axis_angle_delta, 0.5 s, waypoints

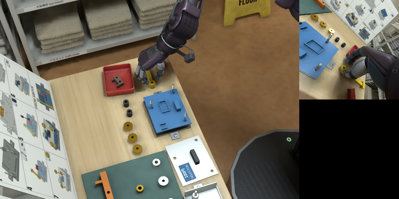R 508 -227 887, 0 0 -100, 100 -8 0, 22, tips 13 22 104, 20 56 105, 6 57 106, -8 34 55, -18 33 50. Base. Camera 766 552 1923, -18 -56 -81, -94 34 -3

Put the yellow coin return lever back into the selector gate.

position: 0.0 0.1 -2.3; rotation: 0.06 0.03 -1.00 1.0; gripper: 3.2; thumb: 0.0 -0.5 0.0; index: 0.0 0.6 0.0; middle: 0.0 0.5 -0.1; ring: 0.0 0.0 0.0; little: 0.0 0.0 0.0
base: 0.0 0.0 0.0
